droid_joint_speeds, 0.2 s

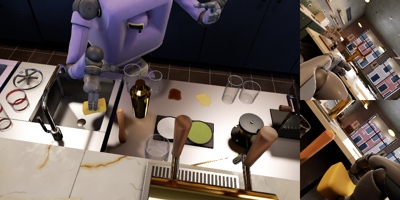R joints 36 35 5 121 -2 -97 22, 542 -483 386, 25 -36 -90, 78 -48 41, 35, tips 16 14 106, 26 65 107, 7 65 107. L joints 58 25 -17 113 79 -52 82, 536 84 596, -15 -98 11, -99 15 1, 83, tips 17 11 104, 26 -92 107, 7 -92 107. Torso joints 258. Camera 1187 -716 1212, -49 40 -77, 60 80 3

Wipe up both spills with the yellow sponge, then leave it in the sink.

[0.33, -0.10, -0.08, 0.35, 0.31, -0.14, -0.14, 0.75, 0.000, 0.000, 0.000, 0.000, 0.000, 0.000, 0.000, 0.000, 0.000, 0.00, 0.00, 0.00, 0.00, 0.00, 0.00, 0.00, 0.00, 0.000, 0.000, 0.000, 0.000, 0.000, 0.000, 0.000, 0.000, 0.000, 0.000]
